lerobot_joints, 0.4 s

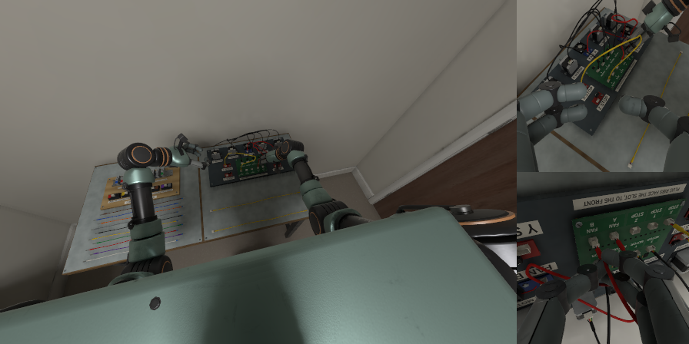R joints 19 1 66 27 -62 -98, 604 -155 64, 39 38 -84, -8 92 38, 0, tips 0 -2 146, 12 7 147, -12 2 147. L joints 12 3 105 43 -88 40, 549 102 268, 38 -64 -67, -86 -50 0, 29, tips 0 24 130, 12 -23 130, -12 -23 131. Torso joints 889. Base. Camera 118 -15 812, 50 -11 -86, -22 -98 0
{"right_j1.pos": 18.6, "right_j2.pos": 0.9, "right_j3.pos": 65.9, "right_j4.pos": 26.7, "right_j5.pos": -62.2, "right_j6.pos": -97.9, "right_grip.pos": 0, "right_thumb_x.pos": 0.0, "right_thumb_y.pos": -2.4, "right_thumb_z.pos": 145.6, "right_index_x.pos": 11.5, "right_index_y.pos": 6.6, "right_index_z.pos": 147.1, "right_middle_x.pos": -11.5, "right_middle_y.pos": 1.9, "right_middle_z.pos": 147.3, "left_j1.pos": 11.7, "left_j2.pos": 3.1, "left_j3.pos": 105.3, "left_j4.pos": 42.9, "left_j5.pos": -87.5, "left_j6.pos": 40.0, "left_grip.pos": 23, "left_thumb_x.pos": 0.0, "left_thumb_y.pos": 23.6, "left_thumb_z.pos": 129.5, "left_index_x.pos": 11.5, "left_index_y.pos": -22.8, "left_index_z.pos": 130.4, "left_middle_x.pos": -11.5, "left_middle_y.pos": -22.5, "left_middle_z.pos": 130.5, "t1.pos": 888.7, "forward.pos": 0.0, "left.pos": 0.0, "turn_left.pos": 0.0}

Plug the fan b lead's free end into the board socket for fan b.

{"right_j1.pos": 18.9, "right_j2.pos": 1.0, "right_j3.pos": 64.1, "right_j4.pos": 27.0, "right_j5.pos": -61.2, "right_j6.pos": -98.5, "right_grip.pos": 0, "right_thumb_x.pos": 0.0, "right_thumb_y.pos": 14.1, "right_thumb_z.pos": 136.3, "right_index_x.pos": 11.5, "right_index_y.pos": -8.0, "right_index_z.pos": 140.7, "right_middle_x.pos": -11.5, "right_middle_y.pos": -11.5, "right_middle_z.pos": 140.6, "left_j1.pos": 11.9, "left_j2.pos": 3.0, "left_j3.pos": 105.0, "left_j4.pos": 42.8, "left_j5.pos": -87.5, "left_j6.pos": 40.0, "left_grip.pos": 23, "left_thumb_x.pos": 0.0, "left_thumb_y.pos": 24.2, "left_thumb_z.pos": 129.4, "left_index_x.pos": 11.5, "left_index_y.pos": -23.1, "left_index_z.pos": 130.3, "left_middle_x.pos": -11.5, "left_middle_y.pos": -23.1, "left_middle_z.pos": 130.5, "t1.pos": 888.4, "forward.pos": 0.0, "left.pos": -0.1, "turn_left.pos": 0.0}
